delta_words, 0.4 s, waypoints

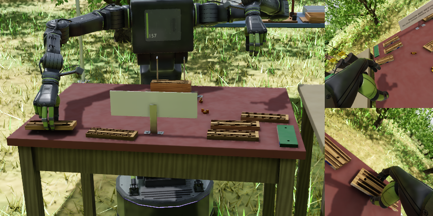R -396 583 1554, 1 100 -1, -10 -1 -99, 50, tips 15 13 125, 24 78 125, 6 78 125, -10 40 61, -21 40 55. L 344 402 1859, -3 100 1, -9 -1 100, 69, tips 15 -4 125, 24 -89 125, 6 -89 125, -10 -40 66, -21 -39 59. Base. Camera 616, -1 32 95, 100 2 0

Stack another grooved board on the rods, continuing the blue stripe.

R right 54 up 49 away 45 tipaway 0 close 14t500513498i499493499m500492499r500501496l500501497 L away 1 open 1t500500500i500500500m500499500r500500500l500500500 B500500500
